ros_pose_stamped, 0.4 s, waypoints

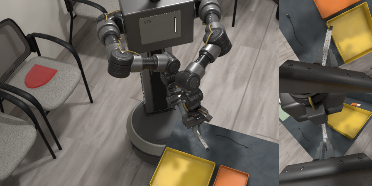R 572 9 131, 71 18 -68, 26 -97 0, 9. L 672 33 120, 28 7 -96, 26 -97 0, 16. Camera 1557 -285 1483, -66 6 -75, 20 97 -10
right_pose: {position: {x: 0.5723, y: 0.0090, z: 0.1313}, orientation: {x: -0.909, y: -0.119, z: -0.396, w: 0.050}}
right_gripper: {position: 0.0088}
left_pose: {position: {x: 0.6725, y: 0.0329, z: 0.1197}, orientation: {x: -0.981, y: -0.128, z: -0.146, w: 0.019}}
left_gripper: {position: 0.0157}

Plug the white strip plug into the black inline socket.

right_pose: {position: {x: 0.5654, y: 0.0074, z: 0.1320}, orientation: {x: -0.909, y: -0.119, z: -0.397, w: 0.050}}
right_gripper: {position: 0.0000}
left_pose: {position: {x: 0.6724, y: 0.0329, z: 0.1198}, orientation: {x: -0.981, y: -0.127, z: -0.146, w: 0.019}}
left_gripper: {position: 0.0001}
